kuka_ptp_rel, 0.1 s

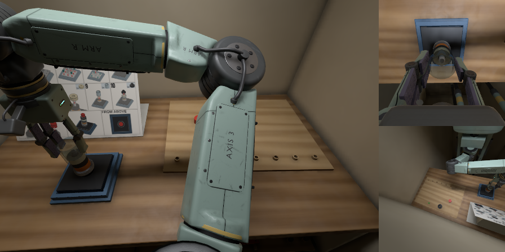R joints 22 114 -68 111 -59 100 -82, 526 261 142, 0 0 -100, -2 -100 0, 47. Torso joints 589. Base. Head -3 43. Camera 238 -4 464, 72 -4 -69, -5 -100 0

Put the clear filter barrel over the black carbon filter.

PTP_REL {A1 0.11, A2 -0.64, A3 -0.83, A4 0.97, A5 -0.81, A6 -0.83, A7 0.28}
GRIP(42.6)
